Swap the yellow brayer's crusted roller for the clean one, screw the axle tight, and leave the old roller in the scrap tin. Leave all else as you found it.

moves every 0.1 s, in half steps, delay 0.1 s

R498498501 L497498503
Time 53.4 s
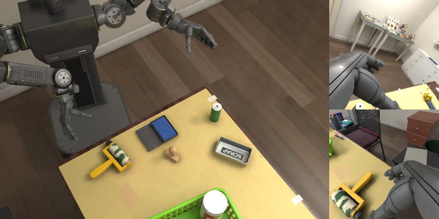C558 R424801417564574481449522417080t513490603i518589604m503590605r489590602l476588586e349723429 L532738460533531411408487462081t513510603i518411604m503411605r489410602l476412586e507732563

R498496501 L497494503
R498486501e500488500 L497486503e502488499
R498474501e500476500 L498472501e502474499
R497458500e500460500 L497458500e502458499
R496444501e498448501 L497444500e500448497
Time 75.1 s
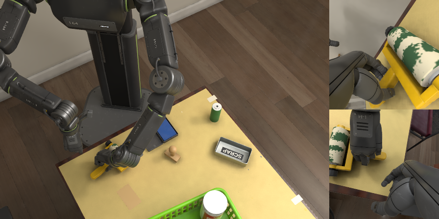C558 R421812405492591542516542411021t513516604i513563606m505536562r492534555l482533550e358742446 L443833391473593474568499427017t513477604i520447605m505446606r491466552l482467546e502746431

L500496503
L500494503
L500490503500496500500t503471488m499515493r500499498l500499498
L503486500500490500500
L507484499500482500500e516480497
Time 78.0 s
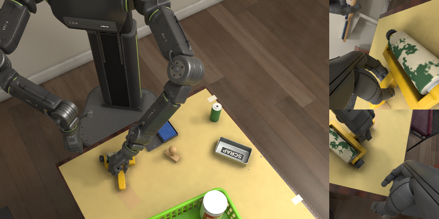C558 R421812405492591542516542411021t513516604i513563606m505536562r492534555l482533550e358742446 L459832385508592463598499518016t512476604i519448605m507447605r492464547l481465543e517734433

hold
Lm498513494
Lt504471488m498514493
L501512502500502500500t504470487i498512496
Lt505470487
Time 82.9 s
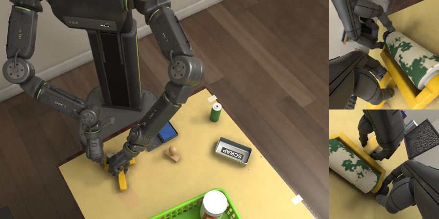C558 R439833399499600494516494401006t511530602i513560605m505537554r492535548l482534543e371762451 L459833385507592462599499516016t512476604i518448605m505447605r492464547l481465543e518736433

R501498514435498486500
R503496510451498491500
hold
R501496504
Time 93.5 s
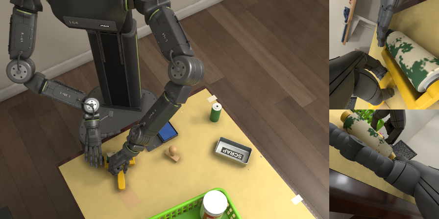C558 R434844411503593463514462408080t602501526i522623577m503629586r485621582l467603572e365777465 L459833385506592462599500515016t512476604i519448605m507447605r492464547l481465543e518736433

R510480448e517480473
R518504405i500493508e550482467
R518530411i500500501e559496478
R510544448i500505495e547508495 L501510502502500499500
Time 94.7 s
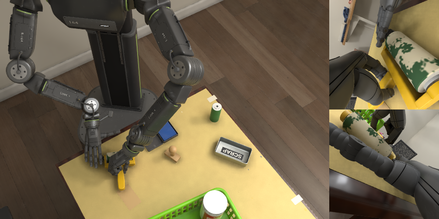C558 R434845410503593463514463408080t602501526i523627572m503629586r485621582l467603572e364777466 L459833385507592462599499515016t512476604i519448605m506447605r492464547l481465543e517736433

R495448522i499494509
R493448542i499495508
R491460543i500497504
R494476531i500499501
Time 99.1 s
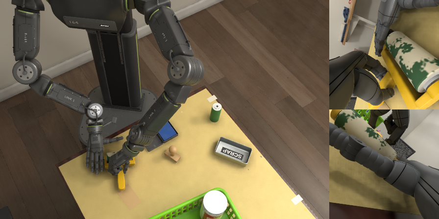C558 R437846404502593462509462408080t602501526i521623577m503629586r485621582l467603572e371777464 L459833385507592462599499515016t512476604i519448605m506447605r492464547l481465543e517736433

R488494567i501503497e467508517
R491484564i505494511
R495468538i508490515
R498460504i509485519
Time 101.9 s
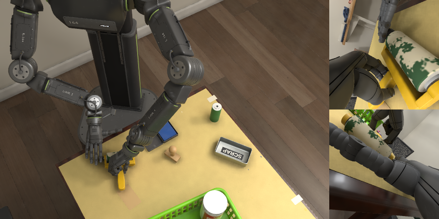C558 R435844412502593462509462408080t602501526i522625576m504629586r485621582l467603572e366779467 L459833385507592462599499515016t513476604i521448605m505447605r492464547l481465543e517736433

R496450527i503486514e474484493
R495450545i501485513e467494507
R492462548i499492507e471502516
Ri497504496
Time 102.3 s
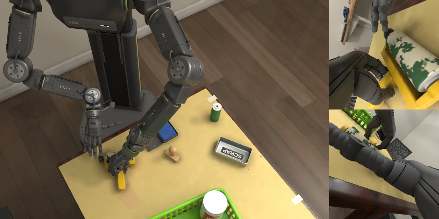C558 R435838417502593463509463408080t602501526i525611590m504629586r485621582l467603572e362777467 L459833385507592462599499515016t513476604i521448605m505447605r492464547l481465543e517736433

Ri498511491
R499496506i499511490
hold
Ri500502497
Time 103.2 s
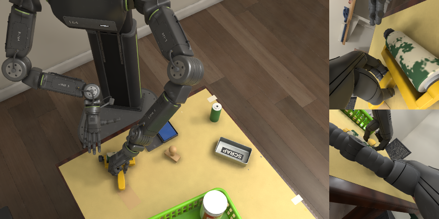C558 R434836419502593463509463408080t602501526i523619584m504629586r485621582l467603572e361778468 L459833385507592462599499515016t513476604i521448605m505447605r492464547l481465543e517736433

R512538397e557490472
R512536413e554492477
R505542449e542502491
R501548486
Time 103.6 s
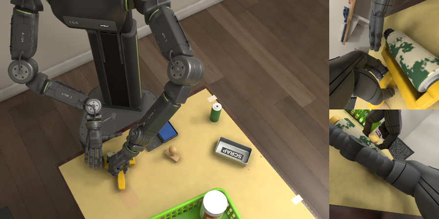C558 R436842404501593463509463408080t602501526i523619584m504629586r485621582l467603572e368777465 L459833385507592462599499515016t513476604i521448605m505447605r492464547l481465543e517736433

R497536518
R494518541i500505494
R491510559i501506491
R490506567i501505491
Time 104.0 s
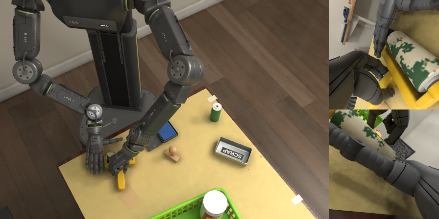C558 R437845403502593462509462408080t602501526i522623578m504629586r485621582l467603572e371778465 L459833385507592462599499515016t513476604i521448605m505447605r492464547l481465543e517736433

R490500570i502502496e468510521
R489490566i502497504e470506517
R494472541i501493511e474496503
R498460504i501488517e483486488
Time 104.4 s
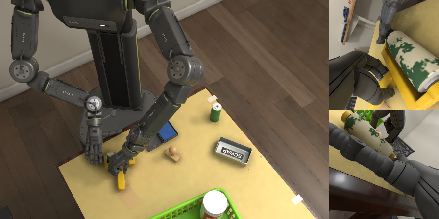C558 R435845413502593462509462408080t602501526i524629568m504629586r485621582l467603572e366780469 L459833385507592462599499515016t513476604i521448605m505447605r492464547l481465543e517736433

R507474445i500487517e513480471
R513500402i499491510e543480465
R512532410i498500500
R507548448i498506492
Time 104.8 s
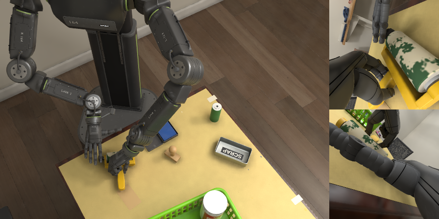C558 R435841411502593462509462408080t602501526i524617586m504629586r485621582l467603572e366778466 L459833385507592462599499515016t513476604i521448605m505447605r492464547l481465543e517736433

R499540498i499505494
R495520532i500503496 Li497512496
R490508554i501500500
R489504566i502497504e471510518
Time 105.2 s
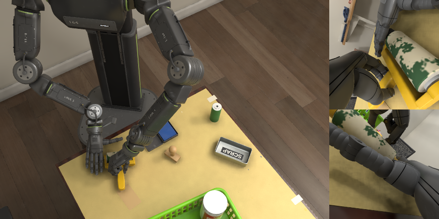C558 R437846403502593462509462408080t602501526i522622579m504629586r485621582l467603572e371778466 L459833385507592462599499515016t513476604i521448605m505447605r492464547l481465543e517736433

R489496569i502493509
R492488566i503492510
R496472539i504492511
R499462506i503490512
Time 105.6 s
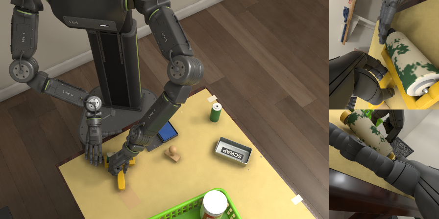C558 R435845411502592462509462408080t602501526i522625576m504629586r485621582l467603572e366780468 L459833385507592462599499515016t512476604i520448605m505447605r492464547l481465543e517736433

R508476447i502487514
R513502402i500486513e545480463
R512532410i498493505e555490473
R508548450i496503496e548502489
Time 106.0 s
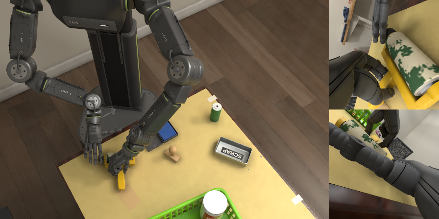C558 R435841409502593463509463408080t602501526i525613589m504629586r485621582l467603572e366778467 L459833385507592462599499515016t512476604i520448605m505447605r492464547l481465543e517736433

R500540500i497510491
R495520532i499513487
R490510554i501510487
R489504566i502506491
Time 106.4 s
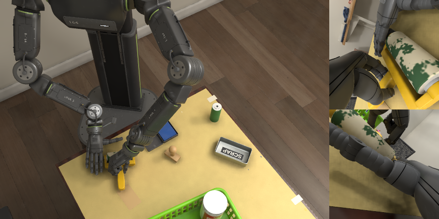C558 R437846403502593462509462408080t602501526i521622579m504629586r485621582l467603572e371778466 L459833385507592462599499515016t512476604i520448605m505447605r492464547l481465543e517736433

R488496571i502499501
R491486564i502492512e468506518
R496470539i502489516e473494504
R500458503i502488515e483484488
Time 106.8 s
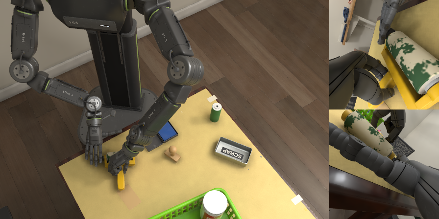C558 R435845413502593463509463408080t602501526i523628571m504629586r485621582l467603572e366780469 L459833385507592462599499515016t512476604i520448605m505447605r492464547l481465543e517736433

R507474445i501486516e513480471
R511500403i499484515e543480465
R512532410i497490509e555492476
R507548448i498503497
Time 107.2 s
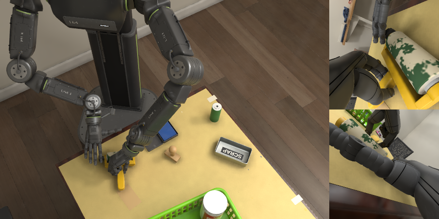C558 R435841409502593463509463408080t602501526i524613589m504629586r485621582l467603572e366778466 L459833385507592462599499515016t512476604i520448605m505447605r492464547l481465543e517736433

R501542492i499510491
R497524518i500515485
R495514532i501513482
R494508533i501509486
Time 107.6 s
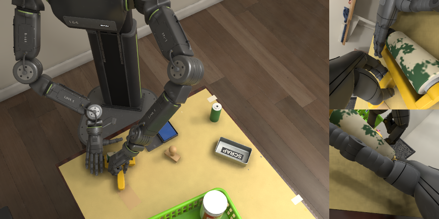C558 R437846402502593462509462408080t602501526i522619583m504629586r485621582l467603572e371778466 L459833385507592462599499515016t512476604i520448605m505447605r492464547l481465543e517736433

R495488519i501501499
R498464507i500494510
R496436524i500487519e464482491
R493414552i499485518e447480495
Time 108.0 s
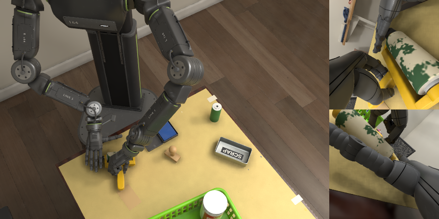C558 R436845406502593463509463407080t602501526i523628571m504629586r485621582l467603572e369779467 L459833385507592462599499515016t512476604i520448605m505447605r492464547l481465543e517736433

R489402584i500494508
R486404597i500501499e437502528
R488428577i500504495e456510531 Lt508471488i498513495m499516493
hold
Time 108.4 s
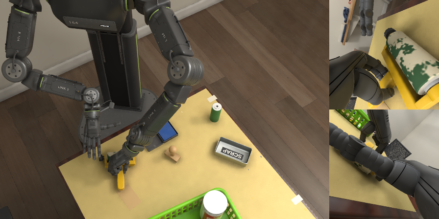C558 R435831415502593463509463408080t602501526i523618585m504629586r485621582l467603572e360776467 L459833385507592462599499515016t512476604i520448605m505447605r492464547l481465543e517736433

R496482521i500503496
hold
hold
hold
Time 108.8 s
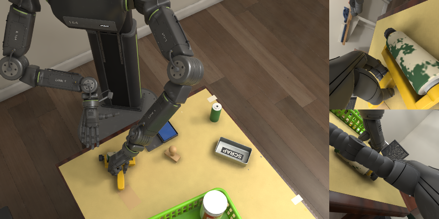C558 R434826421502593463509463408080t602501526i522619584m504629586r485621582l467603572e357778470 L459833385507592462599499515016t512476604i520448605m505447605r492464547l481465543e517736433

R502508490e506510511
R505520475e514516514
R508540452500502500500
R510558433500504500500
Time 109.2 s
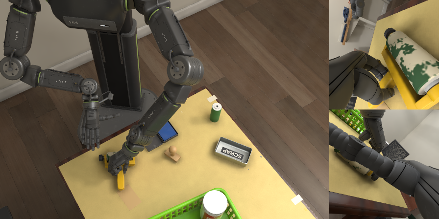C558 R434827419502593463509463408080t602501526i522619584m504629586r485621582l467603572e358779471 L459833385507592462599499515016t512476604i520448605m505447605r492464547l481465543e517736433

R512570420
R513574415500504500500
R511564424
R509552441
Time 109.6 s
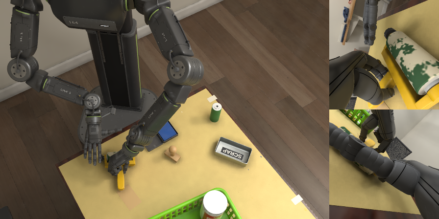C558 R436838407501593463507463407080t602501526i522619583m504629586r485621582l467603572e365781470 L459833385507592462599499515016t512476604i520448605m505447605r492464547l481465543e517736433

R504550471499502498500
R500552497e529510504
R499540524
R496520542i500503496
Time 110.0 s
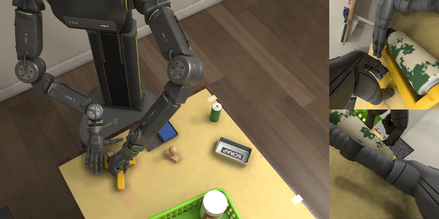C558 R437845402501593463506463407080t602501526i522620582m504629586r485621582l467603572e372782470 L459833385507592462599499515016t512476604i520448605m505447605r492464547l481465543e517736433

R494510559i501505492
R490506570i501505491
R490500573i502504492
R492492569i503500499
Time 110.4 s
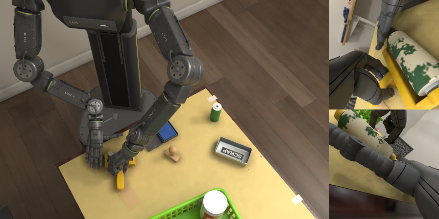C558 R436845410501593463506463407080t602501526i523629569m504629586r485621582l467603572e370783472 L458833385507592462599499515016t512476604i520448605m505447605r492464547l481465543e517736433

R497472541i502496507e475498507
R500460503i502491513
R507472442i500489515
R510498399i498494508
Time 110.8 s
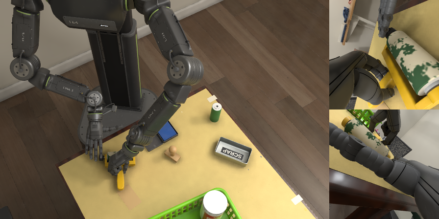C558 R435842415501593463506463407080t602501526i525622579m504629586r485621582l467603572e365784475 L459833385507592462599499515016t512476604i520448605m505447605r492464547l481465543e517736433

R509530410i498501499e553488467
R505550449i498505493e547498485
R501542492i499503496
R497524518i500502497
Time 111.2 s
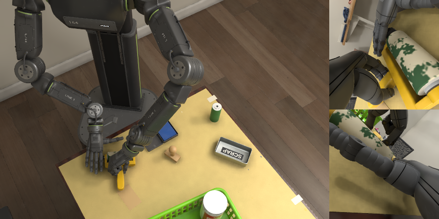C558 R437845403501593463506463407080t602501526i522621581m504629586r485621582l467603572e371782470 L459833385507592462599499515016t512476604i520448605m505447605r492464547l481465543e517736433

R495516532i501504493
R495508535i502505491
R496490521i502505491
R499466508i502502496 Lt509471487
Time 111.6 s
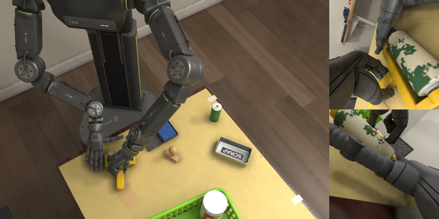C558 R437846406501593463506463407080t602501526i523628571m504629586r485621582l467603572e371782471 L458833386507592462599499515016t512476604i520448605m505447605r492464547l481465543e517736433

R497438525i502498502
R495414553i500495507e448490503
R490404583i499494508e441500522
R489404594i498496505e446514544
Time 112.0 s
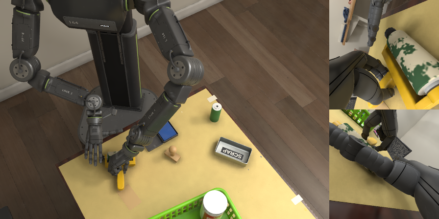C558 R436837411501593463506463407080t602501526i524624577m504629586r485621582l467603572e366782472 L459833385507592462599499515016t512476604i520448605m505447605r492464547l481465543e517736433

R491428574e464518545
Ri499501499e481514534
R495480519
Ri500501498
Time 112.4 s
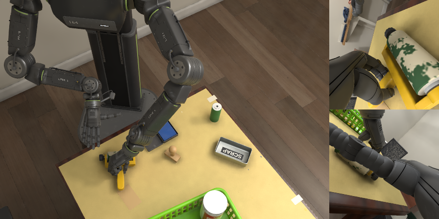C558 R435826421501593463506463407080t602501526i522620582m504629586r485621582l467603572e360784477 L459833385507592462599499515016t512476604i520448605m505447605r492464547l481465543e517736433

Ri500499500
Ri500499500
R502502499
R502510490e509508508
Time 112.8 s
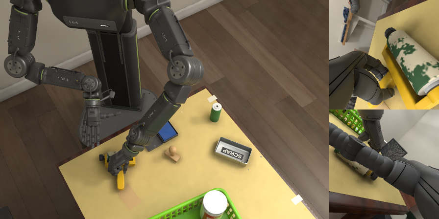C558 R435826422501593463506463407080t602501526i522620582m504629586r485621582l467603572e359784478 L459833385507592462599499515016t512476604i520448605m505447605r492464547l481465543e517736433

R505522475e517514512
R506540451e529514504
R508556431500502500500e542508491
R510570417e552502478
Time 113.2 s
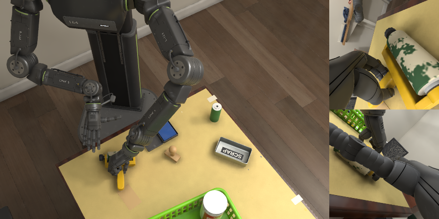C558 R435829417501593463506463407080t602501526i522620581m504629586r485621582l467603572e361785479 L459833385507592462599499515016t512476604i520448605m505447605r492464547l481465543e517736433

R510572412e560496472
R509564423500502500500e557494472
R506552441
R503550472
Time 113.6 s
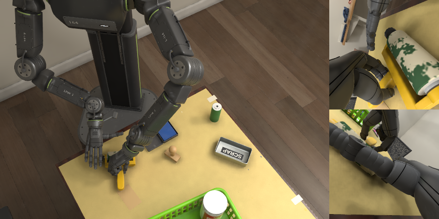C558 R437840405500593463505463407080t602501526i522620581m504629586r485621582l467603572e369786476 L459833385507592462599499515016t512476604i520448605m505447605r492464547l481465543e517736433

R500552497
R498540523
R497520541
R494506556i500499502
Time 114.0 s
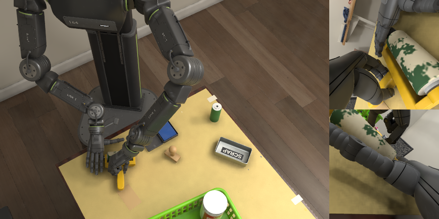C558 R437846404500593463505463407080t602501526i522622579m504629586r485621582l467603572e374786475 L459833385507592462599499515016t512476604i520448605m505447605r492464547l481465543e517736433

R493502568i500495508
R493496573i501494508e467512532
R493490568i502494509e469510528
R494476543i502491512e473502511
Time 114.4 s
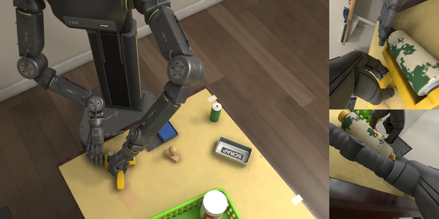C558 R436845411501593463504463407080t602501526i522625575m504629586r485621582l467603572e370788480 L459833385507592462599499515016t512476604i520448605m505447605r492464547l481465543e517736433

R499464506i502489514 Lt510471487
R505476447i501484517
R510502402i500488513
R509532410i499495504
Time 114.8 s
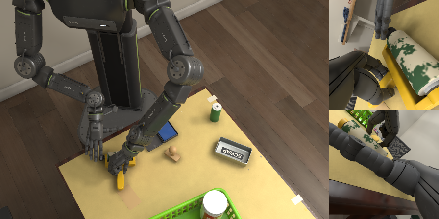C558 R436841412500593462504462407080t602501526i524615587m504629586r485621582l467603572e367788480 L459833385507592462599499515016t513476604i520448605m505447605r492464547l481465543e517736433

R504550448i498505494e544494477
R499540493i498508491e520500499
R495522522i498511487e499504508
R493512536i499510487
